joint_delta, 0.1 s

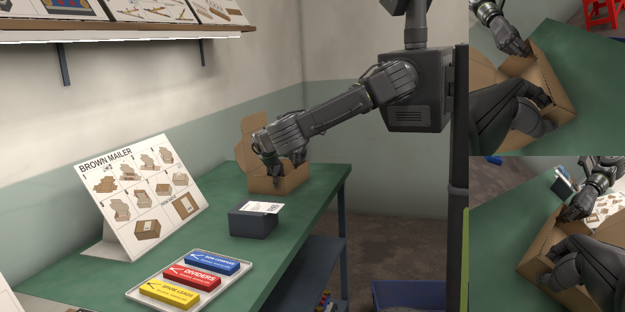R joints 70 41 -93 87 106 -48 -56, 499 -106 45, 1 -1 -100, 2 100 -1, 4, tips 11 27 104, 18 43 102, 4 44 101, -9 37 46, -19 35 43. L joints 64 42 -85 93 88 -52 -37, 492 108 41, 0 10 -100, -16 98 10, 16, tips 11 -25 104, 20 -52 105, 6 -55 105, -8 -37 46, -19 -35 43. Torso joints 740. Base. Camera -210 1387 517, 55 -80 -24, -83 -54 -9

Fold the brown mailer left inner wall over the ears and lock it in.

R484495504479517500481496t505536481i499492496m501494496r500500501l501500501 L494507508496519503486485t505466483i497515494m499515493r499501501l500500500 T499 B500500500
